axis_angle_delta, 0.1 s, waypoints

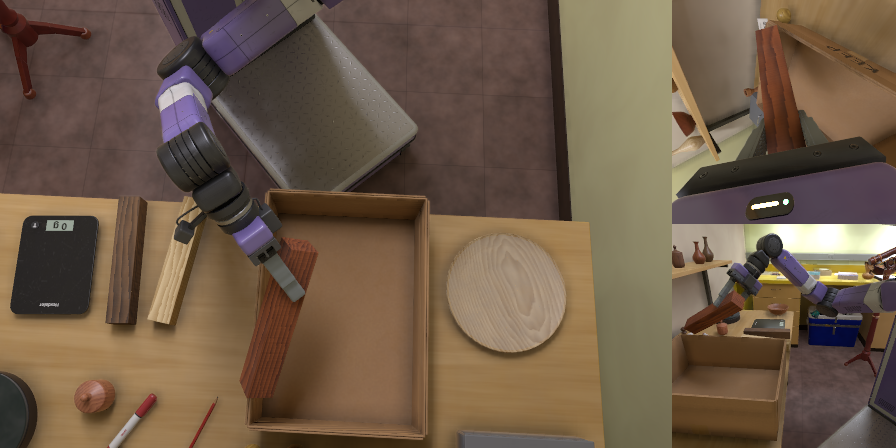R 672 -453 1067, 71 0 -71, -70 3 -71, 48. Camera 818 -466 1925, -20 15 -97, 62 78 -1

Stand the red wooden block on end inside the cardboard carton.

position: 3.2 1.3 1.0; rotation: 0.91 -0.02 -0.42 13.2; gripper: 3.8
